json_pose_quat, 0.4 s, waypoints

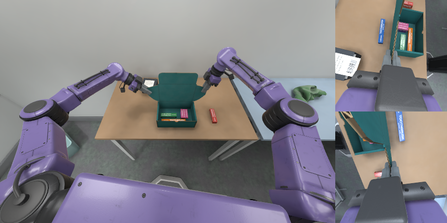R 657 -141 195, -2 24 -97, 99 16 1, 7. L 612 195 176, 10 -72 -68, -99 -12 -2, 7. Base. Camera 121 10 675, 58 8 -81, 14 -99 0
{"right": {"position": [0.657, -0.141, 0.195], "rotation": [0.088, -0.644, -0.756, -0.084], "gripper": 0.007}, "left": {"position": [0.612, 0.195, 0.176], "rotation": [0.259, 0.683, -0.612, 0.303], "gripper": 0.007}, "base": [0.000, 0.000, 0.000]}

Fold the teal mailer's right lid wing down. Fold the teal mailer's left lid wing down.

{"right": {"position": [0.646, -0.141, 0.194], "rotation": [0.080, -0.718, -0.685, -0.094], "gripper": 0.006}, "left": {"position": [0.601, 0.191, 0.174], "rotation": [0.228, 0.742, -0.538, 0.328], "gripper": 0.006}, "base": [0.000, 0.000, -0.001]}
